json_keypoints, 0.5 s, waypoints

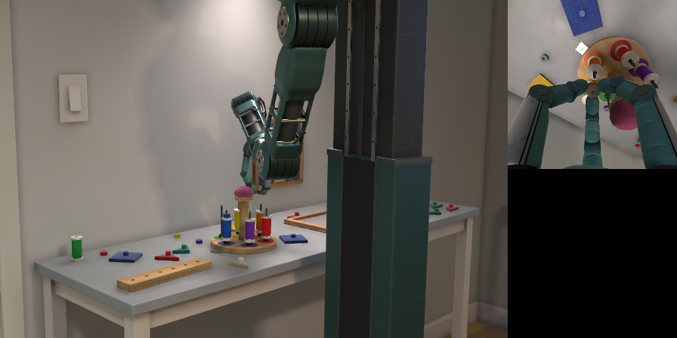R -74 -418 150, 0 -1 -100, 93 38 -1, 15, tips 0 -15 152, 15 9 152, -13 8 152. Base. Camera 916 1154 481, -52 -84 -15, -85 52 1
{"arm": {"points": [-74.0, -417.6, 269.7, -90.5, -425.0, 149.8, -58.2, -412.0, 149.6], "thumb": [0.0, -15.0, 152.1], "index": [14.8, 8.6, 151.7], "middle": [-13.0, 7.5, 152.1]}, "base": [0.0, 0.0, 0.000]}

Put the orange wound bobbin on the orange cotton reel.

{"arm": {"points": [-73.7, -414.1, 252.6, -82.9, -419.7, 132.7, -64.3, -412.3, 132.6], "thumb": [0.0, -7.2, 148.4], "index": [5.5, 3.4, 146.8], "middle": [-1.3, 0.7, 145.3]}}
